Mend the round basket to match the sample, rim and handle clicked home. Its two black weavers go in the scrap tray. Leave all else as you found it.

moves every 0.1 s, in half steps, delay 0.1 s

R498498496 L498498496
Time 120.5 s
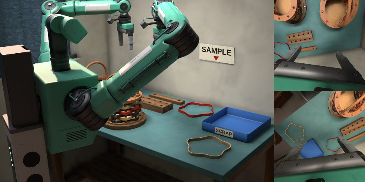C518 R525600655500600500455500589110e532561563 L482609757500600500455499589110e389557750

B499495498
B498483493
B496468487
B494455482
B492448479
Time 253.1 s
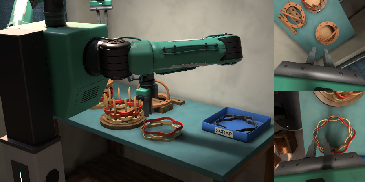C518 R509662635500600500549500587021e577579578 L453578755501600500400501502024e366534720

R561546444
R548536454
R528520473499498498500
hold
hold
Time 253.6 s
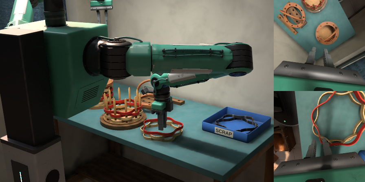C518 R520670626500600500548500588021e579581562 L453578755501600500400501502024e366534721

hold
hold
hold
hold
R497500499
hold
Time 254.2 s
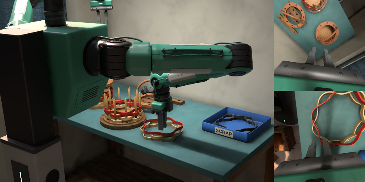C518 R520670626500600500548500587021e579581563 L453578755501600500400501502024e366534721

R497498499
hold
hold
R497508499500502500500
R497516499
R497522499500502500500
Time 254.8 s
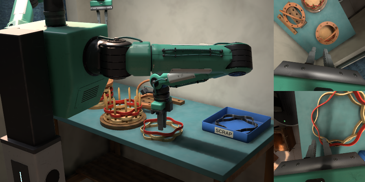C518 R520670626500600500549500587021e579581563 L453578755501600500400501502024e366534721

R500522500
R499522498
R499518498
R499510498
hold
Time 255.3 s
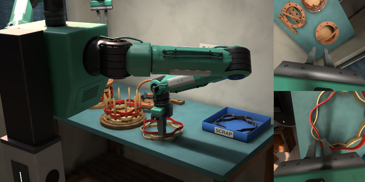C518 R520676626500600500550500587021e579585565 L453578755501600500400501502024e366534721

hold
R499498498500500500480
hold
hold
hold
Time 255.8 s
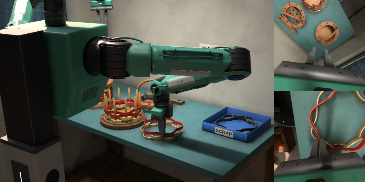C518 R520677626500600500550500587003e579585565 L453578755501600500400501502024e366534721

R497494499
R497472499500498500500
R498446501500494500500
R492422508500488500500e503454503
R486410514500482500500
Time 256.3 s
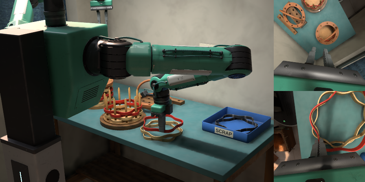C518 R520671627500600500548500588003e579582563 L453578756501600500400501502024e366534721

R480406526500478500500
R474408532498478501500
R465420545498478501500
R454436556500476500500e487462579
R446460568500476500500e479472600
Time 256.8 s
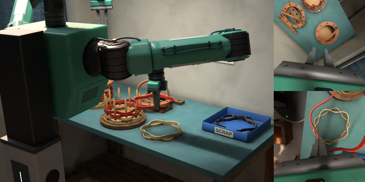C518 R514647634500600500530501595003e578570571 L453578755501600500400501502024e367535720

R440482575500478500500e470486610
R437494578500478500500e464496610
R439498577503480501500e458502602
R440498575503480501500
R441500572502480499500
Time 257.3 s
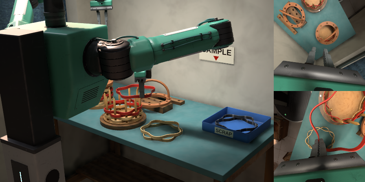C518 R496642657500600499508501600003e567565605 L453578756501600500400501502024e366534721

R448504563502482499500
R460506549501486502500
R478506526501492502500
hold
hold
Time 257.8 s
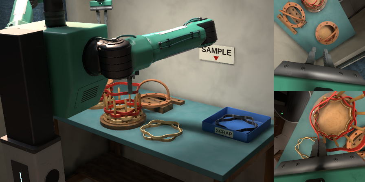C518 R486643670500600499495501600003e560567617 L452579756501600500400501502024e366534721

hold
R501498497
hold
hold
R501498497
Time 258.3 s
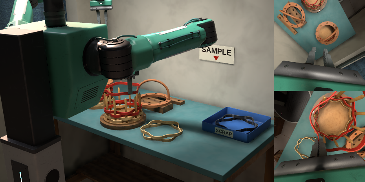C518 R486643670500600499495501600003e560567617 L452579756501600500400501502024e366534720

hold
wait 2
R501514497502498499500
R501530497500496500500
R500540496500496500500
R501546497
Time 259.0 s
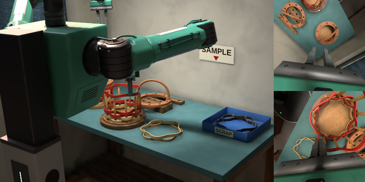C518 R486647669500600499494501600003e560569617 L452579756501600500400501502024e366534721

R499556498e495526509
R501560497e495530509
R501548497
R501534497
R499514498
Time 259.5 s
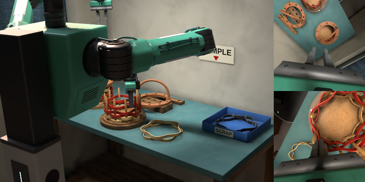C518 R486662670500600500493500600003e559578619 L452579756501600500400501502024e367535720

hold
hold
hold
R501500497500500500512
hold
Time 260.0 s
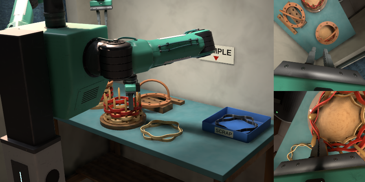C518 R486663670500600500493500600006e559578619 L452579756501600500400501502024e366535720

hold
hold
R499492498
R499470498
R499444498
R499426498
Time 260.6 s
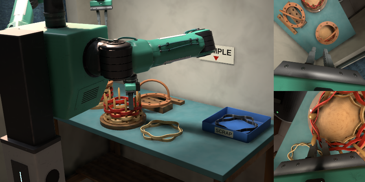C518 R486661670500600500493500600015e559577619 L453579756501600500400501502024e366535720

R502418495
R512420486
R525434477500498500500
R545478457500496500500e532486448
R565522443e545506427
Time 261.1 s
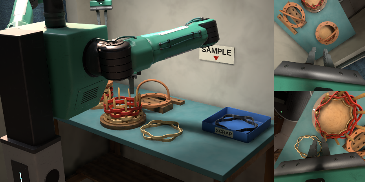C518 R490640666500600500492500600015e564566610 L452579756501600500400501502024e366535720

R573548435500498500500e546526418
R573556435500498500506e540528418
R569558437500498500500
R569556437500496500500
R569556437
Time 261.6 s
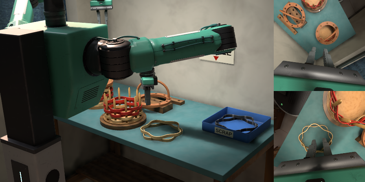C518 R507652652500600500490500599021e574571592 L453578756501600500400501502024e366534720

R569556437499498498500
R568556439499498498500
R566554440500498500500e510518420
R558546448500498500500e508508430
R546536459
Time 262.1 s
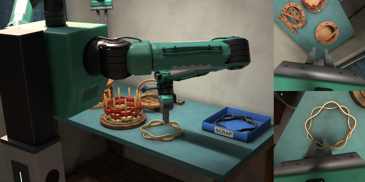C518 R526668636500600500487500599021e579577567 L453579755501600500400501502024e366534721

R525520477
hold
hold
hold
hold
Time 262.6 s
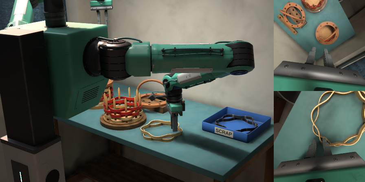C518 R533673630500600500487500599021e579579560 L453578755501600500400501502024e367534720

hold
R497498499
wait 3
R497506499500498500500
R496516500
R496522500
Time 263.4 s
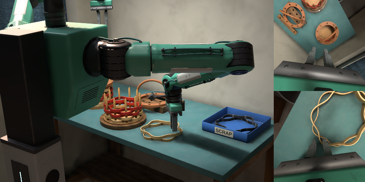C518 R533674630500600500486500599021e579579560 L453578755501600500400501502024e367534720

R497524499
R499522498
R499516498
R499508498
hold
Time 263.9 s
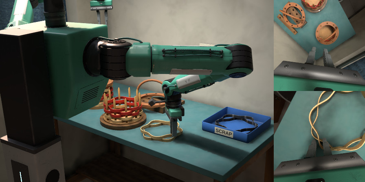C518 R532680630500600500486500599021e579582562 L453578755501600500400501502024e367534720

hold
R497498499502500499480
hold
hold
hold
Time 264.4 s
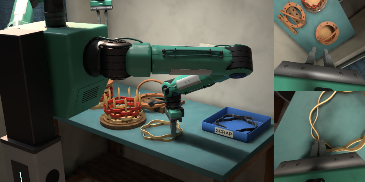C518 R532680630500600500486500599003e579582562 L453578755501600500400501502024e367534720

R499494498
R499470498500502500500
R496442500500508500500
R487416505500516500500e501462497
R479402511500520500500
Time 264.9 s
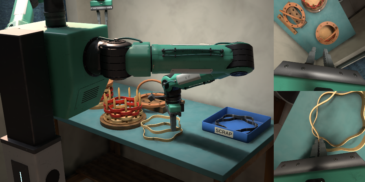C518 R532672631500600501490499600003e579580560 L453578755501600500400501502024e367534720

R470398517500522500500
R464402522498524501500
R451414529498524501500
R437430537500526500500e491464573
R422452548500526500500e485472599
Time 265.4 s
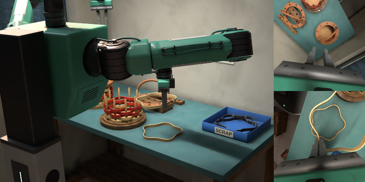C518 R522647636500600500512500599003e579569565 L453578755501600500400501502024e367535720

R414474553500524500500e475484617
R408492556500524500500e471496618
R408498556502524499500e460502618
R410498555502522499500e456504612
R409498553503522501500e447504607
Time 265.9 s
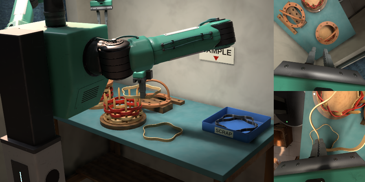C518 R498642651501600500535500594003e572565595 L453579756501600500400501502024e367534721

R409500553501522502500
R413500551501522502500
R425504544502520499500
R441506535502516499500
R466504518
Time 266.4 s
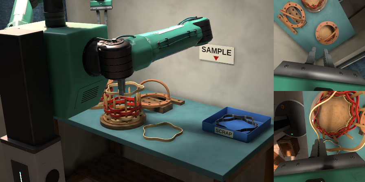C518 R475643665501600499552500585003e556567621 L452579756501600500400501502024e366534720

hold
R501500497
hold
R501500497
R504510498
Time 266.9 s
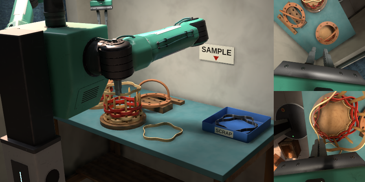C518 R473643667501600500554500584003e553568625 L453578756501600500400501502024e366534720

R507524497500498500500
R505532496
R503536497
R501544497e496522506
R501550497 Le508504503
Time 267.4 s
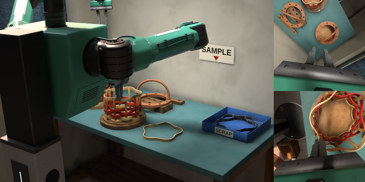C518 R474653667501600500553500585003e553573626 L453578756501600500400501502024e366534721

R501542497
R498530496
R499512498
R500504496
hold
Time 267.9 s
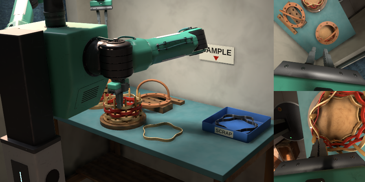C518 R474660667500600500553500585003e552577626 L453579756501600500400501502024e366535721

hold
R501500497500500500512
hold
hold
hold
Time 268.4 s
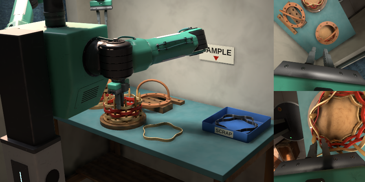C518 R474660667500600500553500585015e553578626 L453579756501600500400501502024e366535721

R499494498
R499470498
R501444497
R501426497e504450494
R504424494e510450487
R523438477500498500500
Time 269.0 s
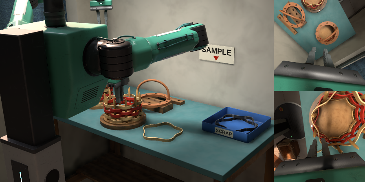C518 R474650667500600500553500585015e553571625 L453578756501600500400501502024e366534721

R545462457
R561496444500498500500
R569530437500498500506
R568550435500498500500
R565560438500498500500
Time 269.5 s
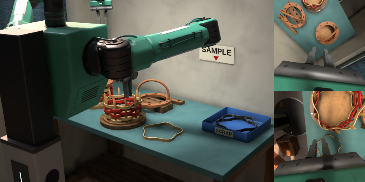C518 R486644656500600500552500585020e564567611 L453578756501600500400501502024e366535721

R562562440500498500500e539526423
R562562440500498500500
R562560442500498500500
R562562442500498500500
R562562442500498500500
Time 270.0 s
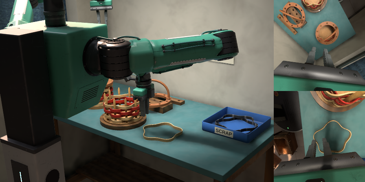C518 R503661640500600500550500586021e575575589 L453579756501600500400501502024e366535721

R560560442500498500500
R553552450e512514430
R541540459499498498500
R523522477
hold
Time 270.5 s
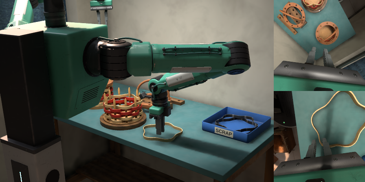C518 R519676627500600500549500587021e579581568 L453578755501600500400501502024e366535721

hold
hold
R498510501
R496524502
R497530499
